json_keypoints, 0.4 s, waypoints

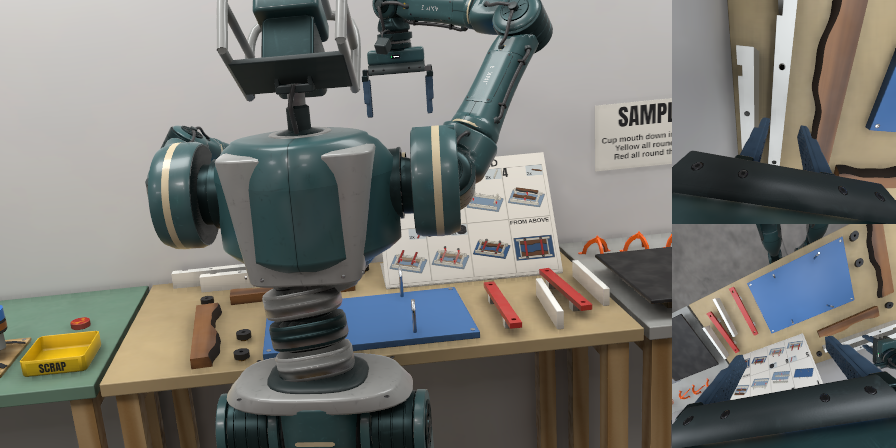R 392 -142 1343, 0 0 -100, 0 100 0, 110. L 608 194 994, -1 -1 -100, -100 -3 1, 40. Base. Camera -1203 -232 1550, 95 15 -26, 12 -99 -9
{"right": {"points": [391.9, -141.9, 1463.0, 392.0, -206.9, 1343.1, 392.0, -76.9, 1343.0]}, "left": {"points": [609.2, 194.4, 1114.2, 578.0, 192.6, 994.5, 637.9, 194.4, 993.9]}, "base": [0.0, 0.0, 0.000]}

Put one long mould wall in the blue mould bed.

{"right": {"points": [391.8, -141.9, 1462.7, 391.8, -206.9, 1342.7, 391.8, -76.9, 1342.8]}, "left": {"points": [618.9, 195.6, 1086.7, 588.7, 189.6, 966.9, 647.8, 199.6, 966.5]}, "base": [-0.2, 0.0, 0.000]}
